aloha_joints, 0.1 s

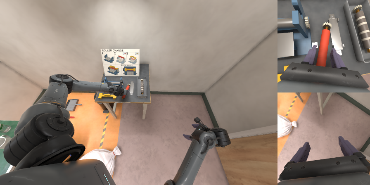R joints 24 -11 -8 82 45 -105 60, 553 -103 157, 6 32 -95, 100 -4 5, 94. L joints 20 71 -61 90 -17 -36 -69, 460 540 42, 49 29 -82, 49 -87 -1, 47. Torso joints 534. Base. Head 48 58. Camera 207 51 854, 36 40 -84, 74 -67 0
[0.355, 1.236, -1.057, 1.573, -0.294, -0.623, -1.212, 0.50, 0.420, -0.198, -0.135, 1.438, 0.778, -1.832, 1.050, 1.00, 0.534, 0.000, 0.000, 0.000, 0.833, 1.006]

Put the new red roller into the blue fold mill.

[0.353, 1.201, -1.066, 1.518, -0.261, -0.598, -1.240, 0.50, 0.420, -0.199, -0.135, 1.438, 0.779, -1.832, 1.050, 1.00, 0.534, 0.000, 0.000, 0.000, 0.831, 1.006]
